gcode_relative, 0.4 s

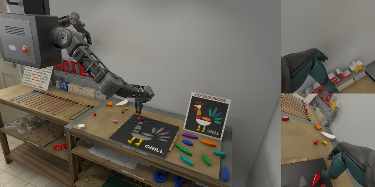R 397 -516 69, 1 1 -100, 69 72 1, 25, tips 15 19 124, 15 75 125, 6 43 74, -10 40 66. L 540 61 481, 0 0 -100, -100 0 0, 96, tips 15 12 123, 21 -106 124, 4 -106 125, -13 -107 122. Base. Camera -759 -1003 737, 85 35 -38, 41 -91 7

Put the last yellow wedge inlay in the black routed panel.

T1 G91 G1 X23.6 Y51.6 Z1.5 A-0.3 B-0.5 C43.0 S25.5
